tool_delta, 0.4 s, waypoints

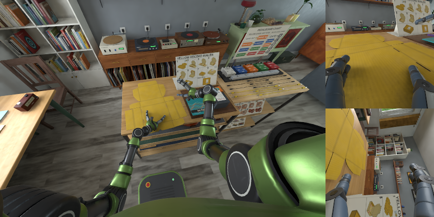R 128 597 629, -83 7 55, -5 -100 4, 126, tips 0 -75 146, 12 74 147, -12 74 147. L -59 753 482, 18 24 95, 98 8 -21, 126, tips 0 75 145, 12 -74 147, -12 -74 147. Base. Head -10 54. Camera 774, 0 81 59, 100 0 0

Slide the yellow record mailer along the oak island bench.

R500500500t500500500i500500500m500500500 L490501503500500500500t500500500i500500500 B500500500
